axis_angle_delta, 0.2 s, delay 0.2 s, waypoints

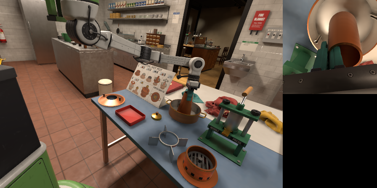R 592 -541 157, -13 -2 -99, 99 11 -13, 8. Base. Camera -207 -392 525, 88 19 -44, 24 -97 8

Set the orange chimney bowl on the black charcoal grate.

position: -3.0 1.7 4.5; rotation: 0.75 -0.48 -0.44 0.6; gripper: 0.0
base: 0.0 0.1 0.0
